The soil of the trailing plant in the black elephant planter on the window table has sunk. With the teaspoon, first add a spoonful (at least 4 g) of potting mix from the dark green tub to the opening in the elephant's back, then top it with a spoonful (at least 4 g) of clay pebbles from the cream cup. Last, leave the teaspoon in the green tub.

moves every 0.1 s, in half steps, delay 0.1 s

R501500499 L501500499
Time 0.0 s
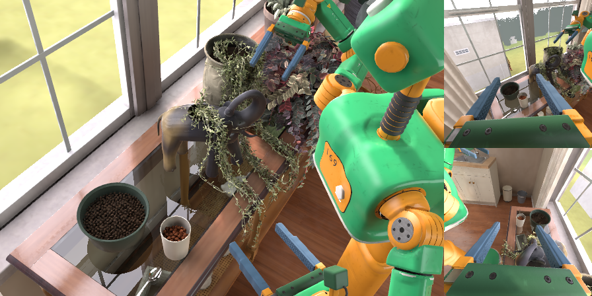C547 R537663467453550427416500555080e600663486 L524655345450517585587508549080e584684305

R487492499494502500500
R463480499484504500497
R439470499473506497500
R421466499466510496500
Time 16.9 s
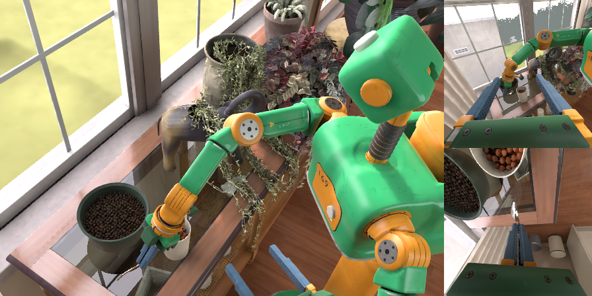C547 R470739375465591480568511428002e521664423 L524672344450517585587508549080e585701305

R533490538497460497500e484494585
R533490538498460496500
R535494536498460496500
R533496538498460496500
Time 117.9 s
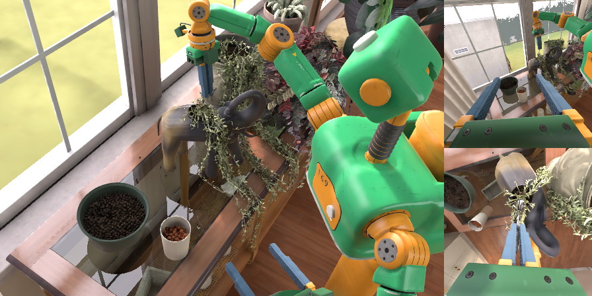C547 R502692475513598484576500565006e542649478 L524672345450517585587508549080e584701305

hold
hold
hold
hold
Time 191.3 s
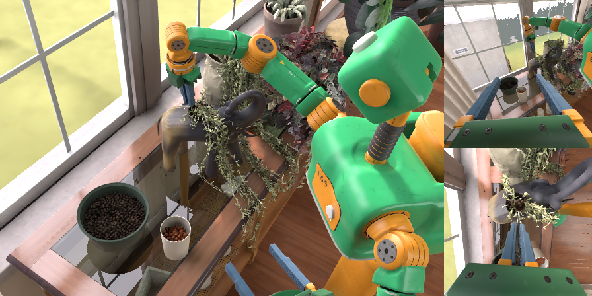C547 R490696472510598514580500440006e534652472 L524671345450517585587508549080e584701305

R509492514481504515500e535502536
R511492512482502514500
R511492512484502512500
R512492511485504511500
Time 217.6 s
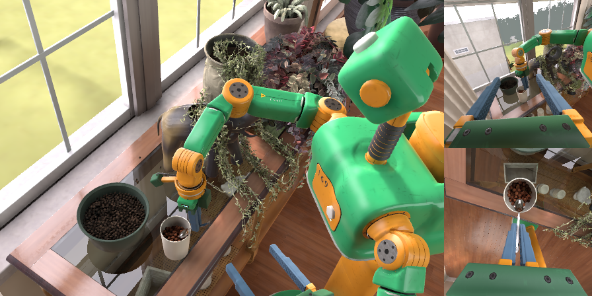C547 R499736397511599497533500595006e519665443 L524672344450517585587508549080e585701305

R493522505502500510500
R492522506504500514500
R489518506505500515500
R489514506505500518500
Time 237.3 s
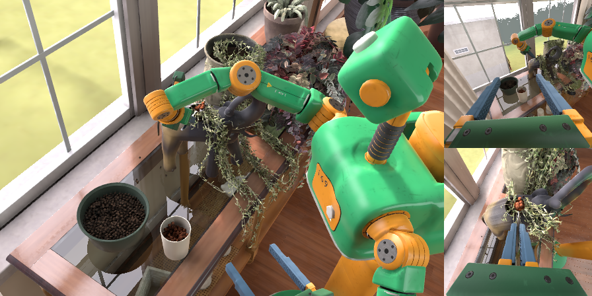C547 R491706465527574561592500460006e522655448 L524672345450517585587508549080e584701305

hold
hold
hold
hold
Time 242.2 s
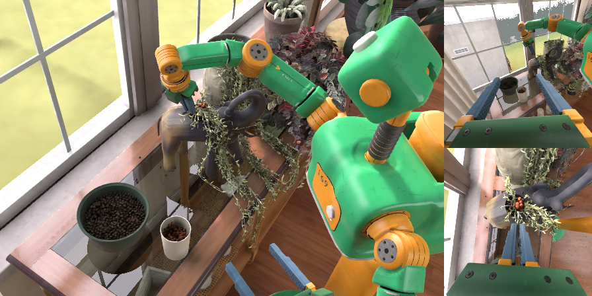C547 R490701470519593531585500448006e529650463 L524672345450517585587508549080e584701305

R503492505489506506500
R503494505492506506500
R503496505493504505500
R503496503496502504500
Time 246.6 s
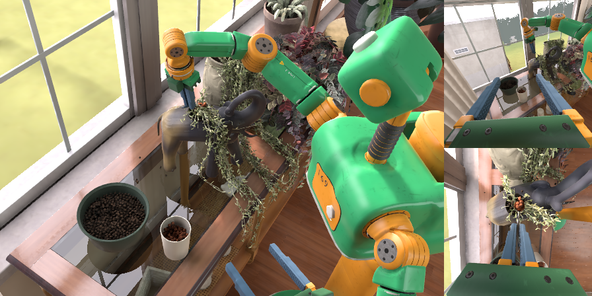C547 R490699471515596522582500443006e531650467 L524672345450517585587508549080e584701305

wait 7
R503498500499500501500
R500498500
R500498500496502502500
R499498499
R500498500497502503500
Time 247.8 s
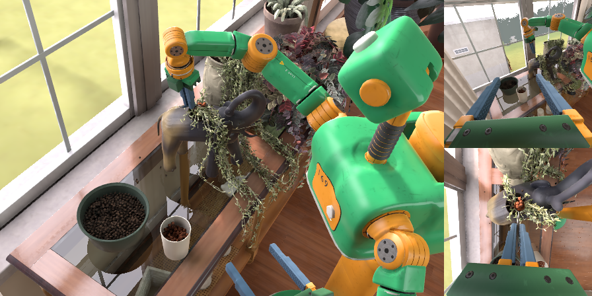C547 R490699471514597520582500442006e531650467 L524672345450517585587508549080e584701305

R501498501496502504500
R503496503495504506500
R503496503495502503500
R503496503495502503500
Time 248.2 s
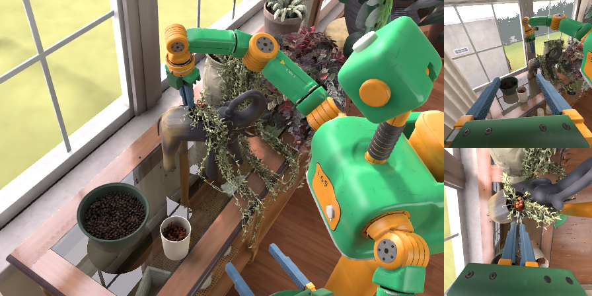C547 R489698471512598516581500441006e533650469 L524672345450517585587508549080e584701305

R506496502493502505500
R504496504495504506500
R504494504493502505500
R504494504492502506500
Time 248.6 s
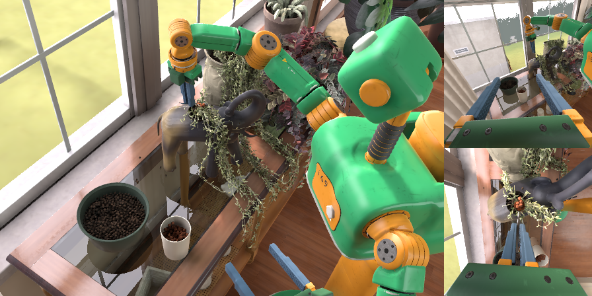C547 R489697472509599511580500439006e534650471 L524671345450517585587508549080e584701305

R504494504492502506500
R506496505493502505500
R506496502493502505500
R506496502496502504500
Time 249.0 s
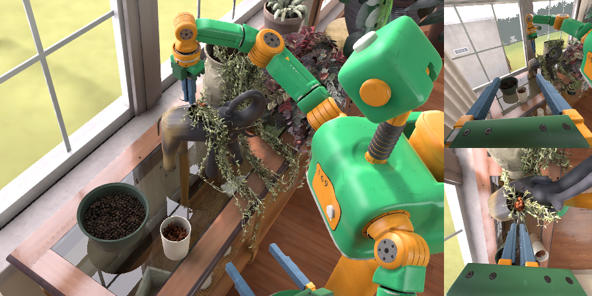C547 R490696473505600506579500439006e537650474 L524672345450517585587508549080e584701305

R504496501496502504500
R503498503
hold
hold
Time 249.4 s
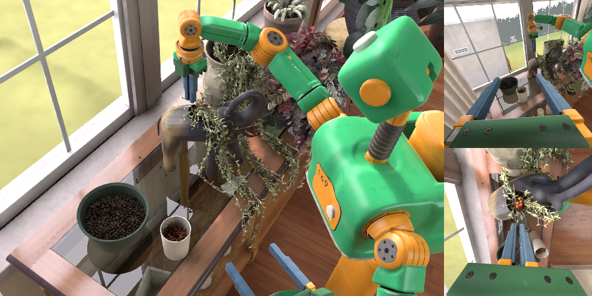C547 R490696474503600503578500438006e538651475 L524671345450517585587508549080e584701305

hold
R504498498499500501500
hold
hold
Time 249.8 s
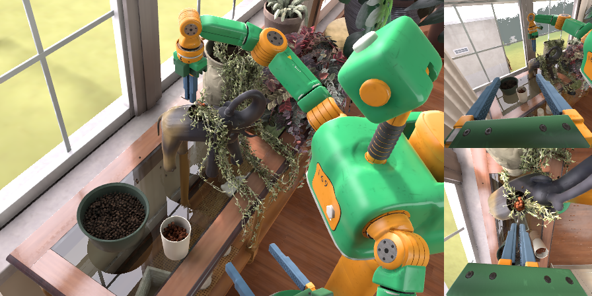C547 R490696474502600503578500438006e538651476 L524672345450517585587508549080e584701305

R503500500
hold
hold
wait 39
R504498501499500501500
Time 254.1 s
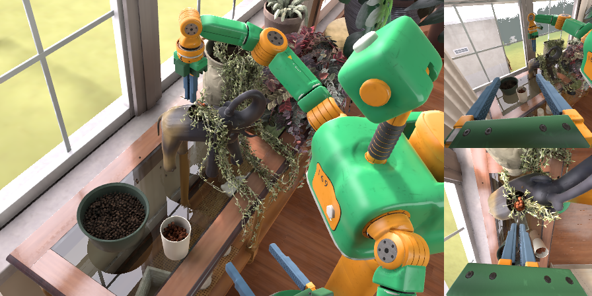C547 R490696474502600503578500438006e538651476 L524672345450517585587508549080e584701305

R504498501497500503500
R506498502495502503500e510496506
R506496502493502505500
R506494505492500506500
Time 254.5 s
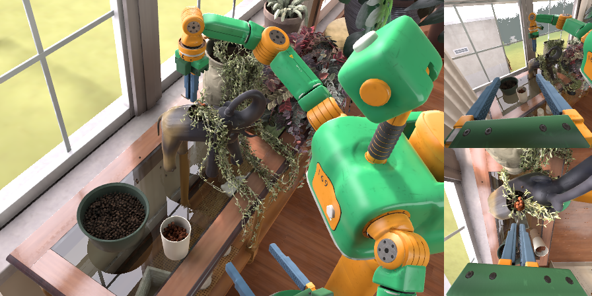C547 R491695474500600499578500437006e540650477 L524671345450517585587508549080e585701305

R506494505492500506500
R507496504492500506500
R507496504493500507500
R507496504492502509500
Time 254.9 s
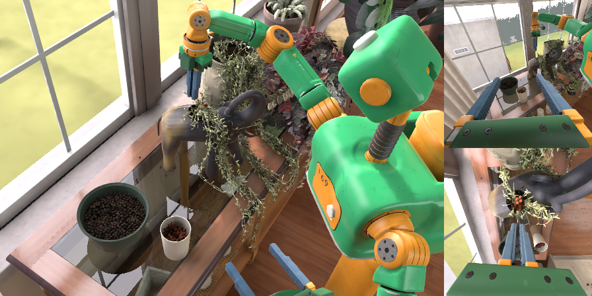C547 R491694476494600493578500437006e543652481 L524672345450517585587508549080e584701305

R507496504492502506500
R506496505492500506500
R506496505493500505500
R506496502495500503500
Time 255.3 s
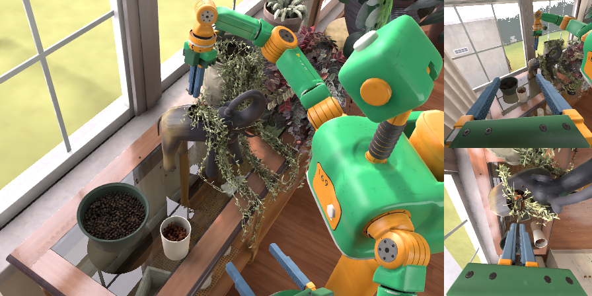C547 R492693477490599487577500436006e546654483 L524672345450517585587508549080e584701305

R504496501497500503500
R504498501497500503500
hold
hold
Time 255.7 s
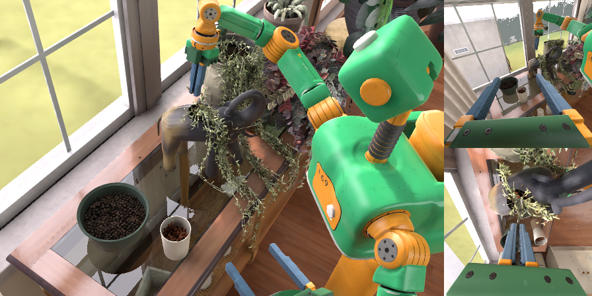C547 R493693477488598485577500436006e547655484 L524672345450517585587508549080e584701305

hold
hold
hold
R503498497
hold
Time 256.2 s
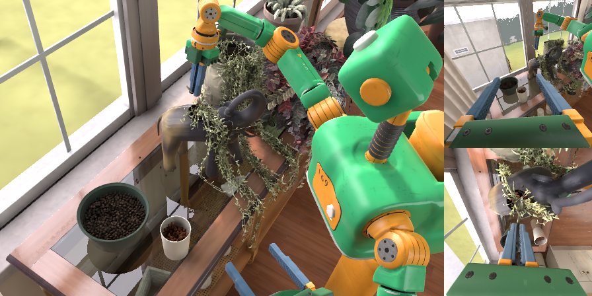C547 R492693477488598485577500436006e547655484 L524672345450517585587508549080e584701305

hold
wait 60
R504490496500498500500
R505480494500492500500
R505474491501486501500
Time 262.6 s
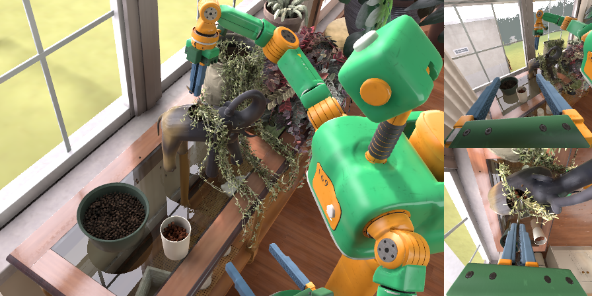C547 R493692477488598485578500437006e546654483 L524672345450517585587508549080e584701305

R505474486501480501500
R504482469504472498500
R503492454505464497500
R504496445507462495500
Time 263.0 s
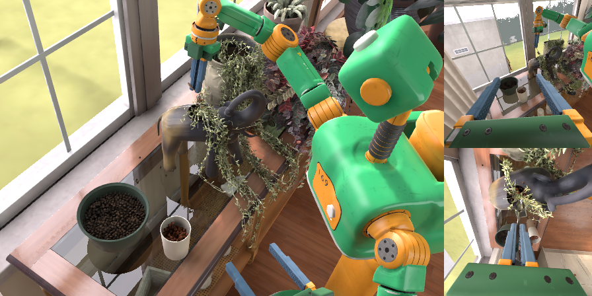C547 R493687472491599486587501451006e544651481 L524671345450517585587508549080e584701305

R504498442508462497500
R504500442508464497500
R505500440508462497500
R506502442510462498500e486482474
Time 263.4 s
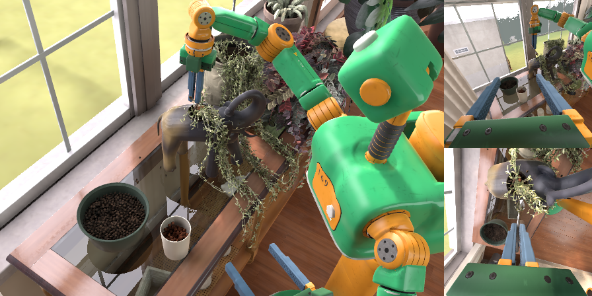C547 R493687460498600491597500476006e540648476 L524672345450517585587508549080e585701305

R508506440508462499500
R506510439508464499500
R506516439510464501500
R506520436511462502500
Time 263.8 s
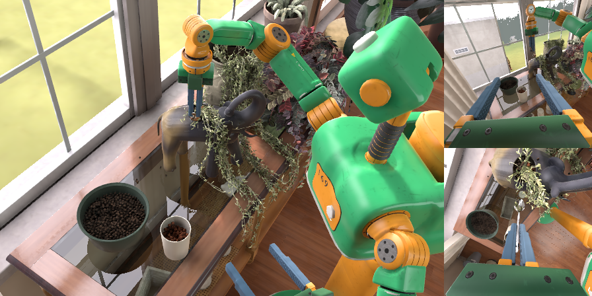C547 R494689448500600499600500503006e537645471 L524672345450517585587508549080e584701305

R507524437511462502500
R507526437511464502500
R506530439510464504500e482492466
R508530440509464505500e484490464
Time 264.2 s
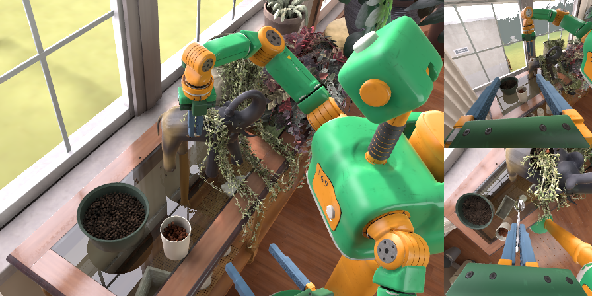C547 R495694435498600509596500529006e533644464 L524672345450517585587508549080e584701305

R509532441509462505500
R508534443509464505500
R507536444510464506500
R507536444509462508500
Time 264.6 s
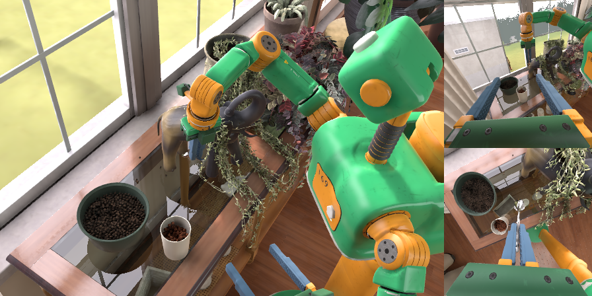C547 R496701423491598516585499553006e529643456 L524672344450517585587508549080e585701305

R507536447508462509500
R507538450508464509500
R507538453508464509500
R506540454506464511500
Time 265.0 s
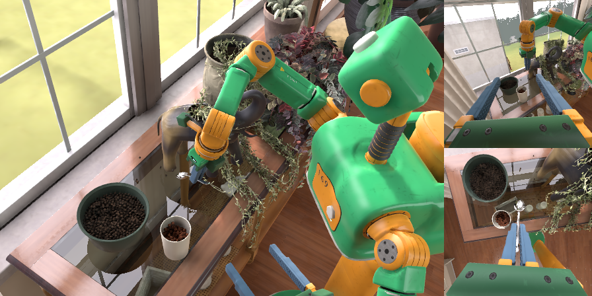C547 R498709411480596519568499574006e526644447 L524672344450517585587508549080e584701305

R504542456506464511500e492506464
R503544457505462512500
R503544460505462512500
R504538466504468511500
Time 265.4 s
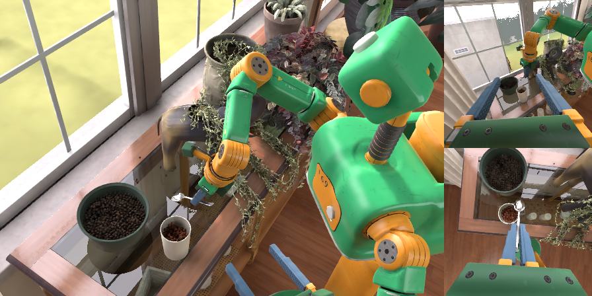C547 R498718402467593518546499589006e524646439 L524672344450517585587508549080e584701305

R503532476502476507500
R502518486499486504500
R503506497499494501500
R501500501
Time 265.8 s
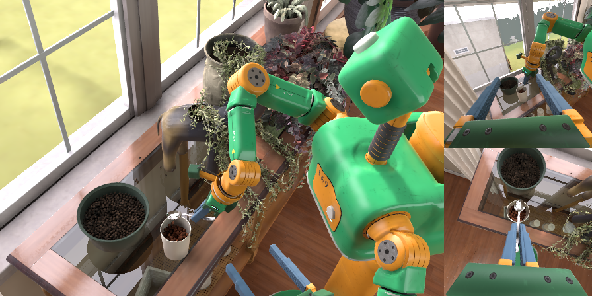C547 R498723397460591514533500595006e524648436 L524672344450517585587508549080e584701305

hold
hold
hold
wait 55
R504502501497500492500
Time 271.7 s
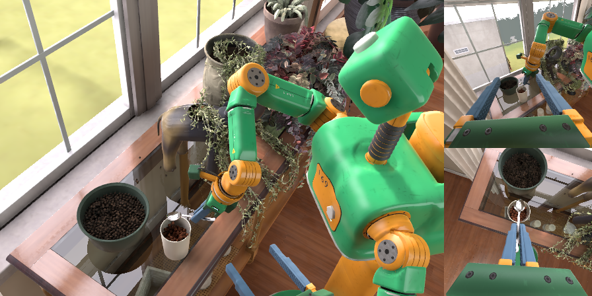C547 R498723397460591514532500595006e524648436 L524672344450517585587508549080e584701305

R507502501492500479500
R507504501488500471500
R507506501488500465500
R507508501488500465500
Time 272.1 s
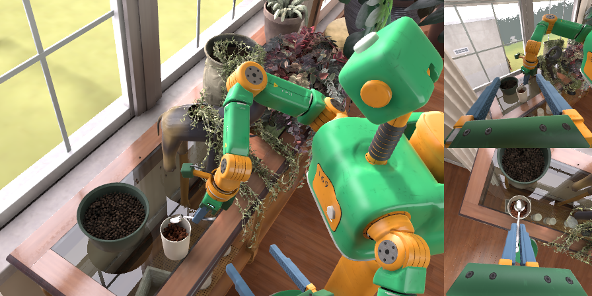C547 R499724397476597508532500595006e522651441 L524672344450517585587508549080e584701305

R507510501488500465500
R507516501487500467500
R506520500487500467500
R503524503491500476500
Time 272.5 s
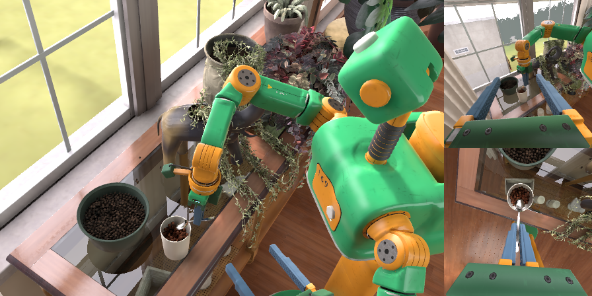C547 R501727396502600499532500595006e520658443 L524672344450517585587508549080e585701305

R500526503495500488500
R500528503498500496500
R499528504
R496526504
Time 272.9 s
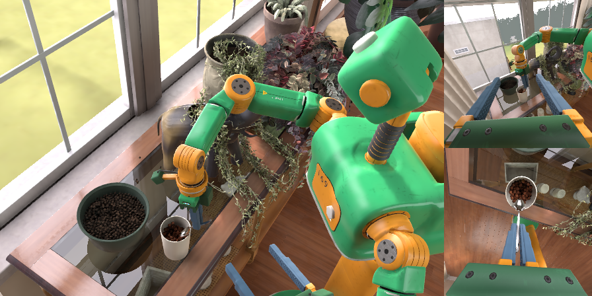C547 R500732396512599496532500595006e519663443 L524672344450517585587508549080e585701305

R493524505500500503500e498508493
R493526505502500507500e498506493
R492524506502500510500e498506496
R492522506504500514500e500500497
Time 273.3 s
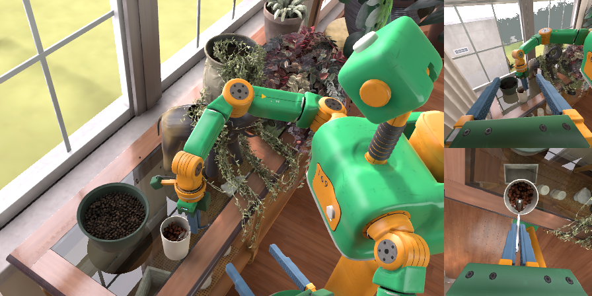C547 R499738397509600497532500595006e519665442 L524672344450517585587508549080e585701305

R492518506505500515500
R490514505505500518500
R490512505505500518500
R493512505506500521500
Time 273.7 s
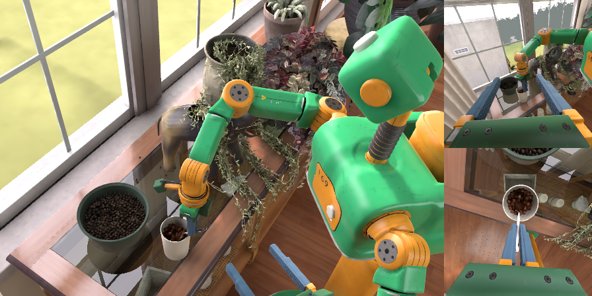C547 R496742398497600501533500595006e519664441 L524672344450517585587508549080e585701305

R499510504507500519500
R503504503507500517500
R506500500507500517500
R507500501505500518500
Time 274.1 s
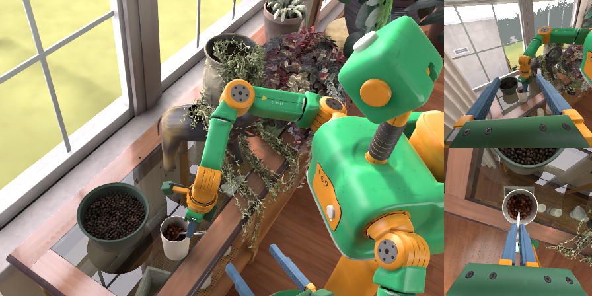C547 R496743398484598506533500595006e519662439 L524672344450517585587508549080e585701305

R508500499507500519500
R510500498507500522500
R511500499507500522500
R511500499509500524500
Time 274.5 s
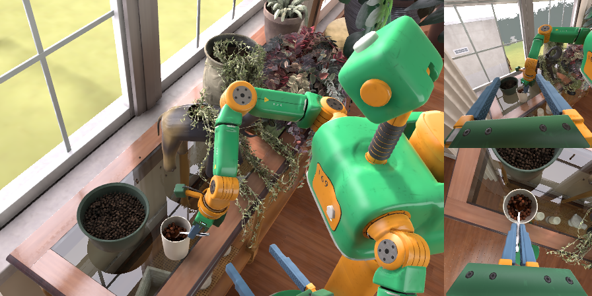C547 R497744397468594510532501595006e520660435 L524672344450517585587508549080e585701305

R511502499510500525500
R510504501510500525500
R510504501510500525500e510506450
R507504501509500526500
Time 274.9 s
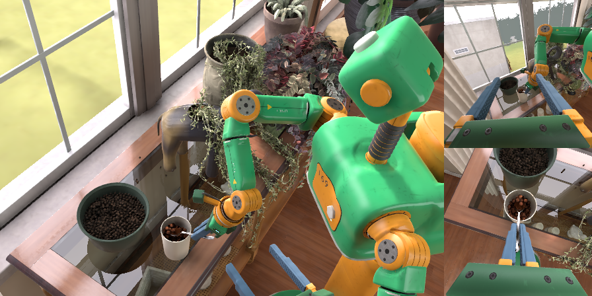C547 R499744397451586517532500595006e521661425 L524672344450517585587508549080e585701305

R507504501509500526500
R507504501509500526500e510532458
R504502501510500525500e508540467
R501498501509500526500e507544474
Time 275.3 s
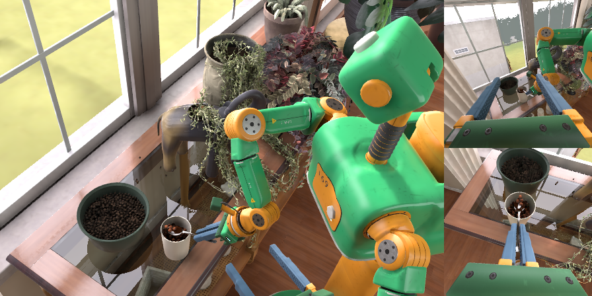C547 R500745397435573522532500595006e523666417 L524672344450517585587508549080e584701305

R501494501510500528500e508542473
R503490503510500528500e511546478
R501488501509500526500e512538481
R501490501506500521500e510528485
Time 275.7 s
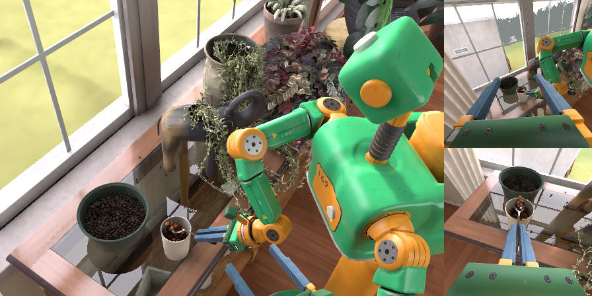C547 R500743397423558527532500595006e526675412 L524672344450517585587508549080e584701305

R501494501504500514500
R500496503502500507500
hold
hold
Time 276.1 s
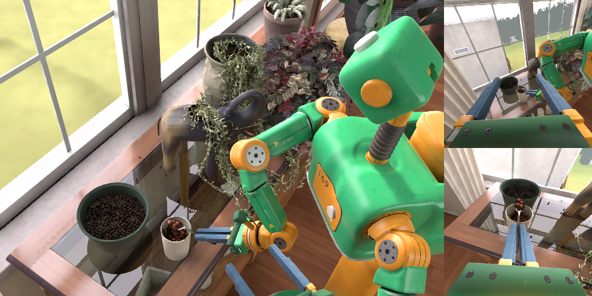C547 R500742396418550528532500595006e527677410 L524672344450517585587508549080e584701305

hold
hold
hold
R500500506
hold
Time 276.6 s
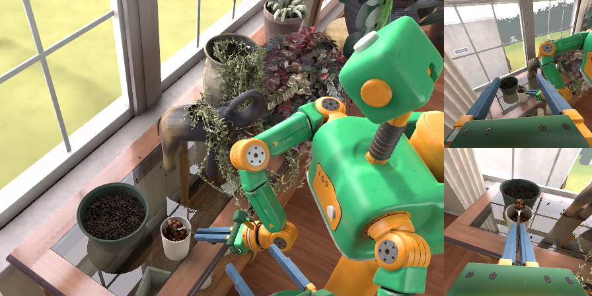C547 R500742397418550528532500595006e527677410 L524672344450517585587508549080e584701305

hold
hold
R503500503
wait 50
R504496501498500490500
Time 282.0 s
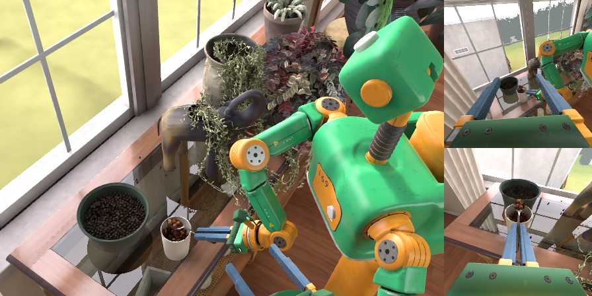C547 R500742397418550528532500595006e526677411 L524672344450517585587508549080e584701305

R507490501494500479500
R509484502490500469500
R510482501487500467500
R508482499486502464500
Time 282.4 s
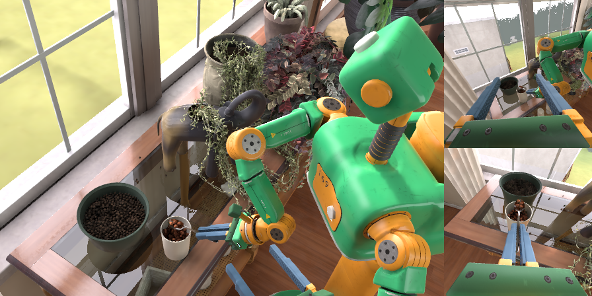C547 R501740397428565525532500595006e522669419 L524672344450517585587508549080e584701305

R506482500488502465500
R506482500488500465500
R506482500486500464500
R503482500486500464500
